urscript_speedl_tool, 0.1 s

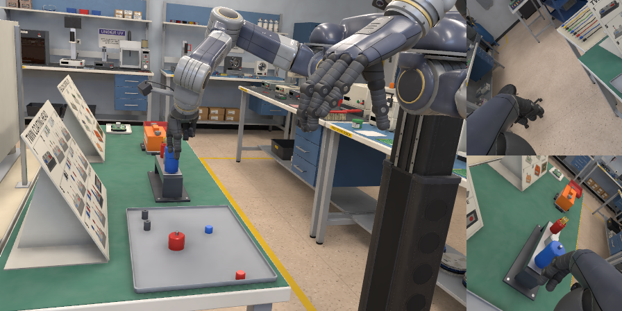R -128 283 1057, 0 100 0, -26 0 97, 44, tips 15 17 124, 23 77 125, 7 77 125, -10 40 66, -21 39 60. L 155 88 551, 0 100 0, 96 0 27, 96, tips 15 12 123, 21 -106 124, 4 -106 125, -13 -107 122, -28 -104 102. Base. Camera 1314, 2 26 97, 100 -8 0

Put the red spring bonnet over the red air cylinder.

speedl(in_tool([0.022, -0.134, 0.035, 0.03, 0.02, -0.66]), a=5) # right
rq_move(136) # right
set_thumb([0.000, 0.000, 0.000]) # right
set_index([0.000, 0.000, 0.000]) # right
set_middle([0.000, 0.000, 0.000]) # right
set_ring([0.000, 0.000, 0.000]) # right
set_little([0.000, 0.000, 0.000]) # right
speedl(in_tool([0.000, 0.000, 0.000, 0.00, 0.00, 0.00]), a=5) # left
rq_move(0) # left
set_thumb([0.000, 0.000, 0.000]) # left
set_index([0.000, 0.000, 0.000]) # left
set_middle([0.000, 0.000, 0.000]) # left
set_ring([0.000, 0.000, 0.000]) # left
set_little([0.000, 0.000, 0.000]) # left
set_base([0.000, 0.000, 0.00])
